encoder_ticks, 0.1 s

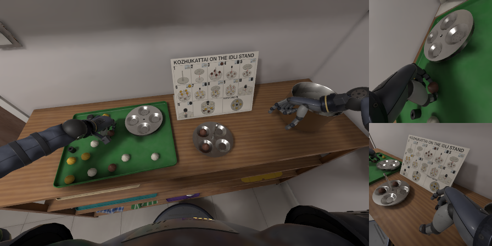R joints 4 70 -5 87 112 -66 -23, 463 -418 152, -19 46 -87, 92 38 0, 52, tips 15 1 124, 15 92 125, 6 44 74, -10 40 66, -22 39 60. L joints 41 66 -70 103 35 -39 28, 521 336 23, 8 19 -98, -92 40 0, 16, tips 15 -25 124, 16 -68 125, 6 -43 73, -10 -40 65, -21 -39 58. Torso joints 801. Base. Head -3 55. Camera 122 -4 641, 57 -3 -82, -6 -100 0
2098,2842,1993,3035,3317,1297,1783,52,15,1,124,15,92,125,6,44,74,-10,40,66,-22,39,60,2513,2795,1255,3217,2452,1603,2372,16,15,-25,124,16,-68,125,6,-43,73,-10,-40,65,-21,-39,58,801,0,0,2048,2009,2674

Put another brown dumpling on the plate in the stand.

2098,2841,1993,3035,3317,1297,1783,52,15,1,124,15,92,125,6,44,74,-10,40,65,-21,39,60,2513,2795,1255,3217,2453,1603,2371,1,16,-33,122,16,-60,123,6,-43,70,-10,-40,62,-20,-39,56,801,0,0,2048,2008,2674
